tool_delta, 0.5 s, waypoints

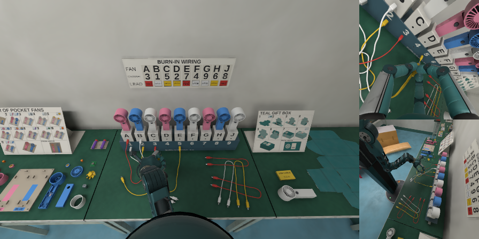R -99 630 364, 20 58 79, 92 -39 5, 2, tips 0 -13 150, 1 1 146, -11 6 151. Base. Head 0 46. Camera 817, 0 72 70, 100 0 0

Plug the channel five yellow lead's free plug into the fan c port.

R535443581512531482520t499528480i486491489m531475469 B500500500
